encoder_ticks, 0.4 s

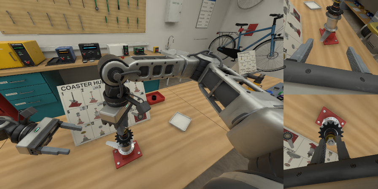R joints 97 32 -85 120 -80 95 -136, 337 -77 191, 0 0 -100, -70 72 0, 24. L joints 66 47 -76 84 -37 77 -91, 414 98 141, -37 -85 -37, -92 40 0, 79. Torso joints 433. Base. Camera 119 -40 475, 74 -38 -56, -45 -89 0
3157,2414,1082,3411,1140,3124,502,24,2794,2586,1186,3009,1627,2919,1015,79,433,0,0,2048

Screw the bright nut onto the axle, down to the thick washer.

3153,2413,1086,3412,1137,3128,298,9,2794,2585,1186,3009,1627,2919,1015,79,433,0,0,2048
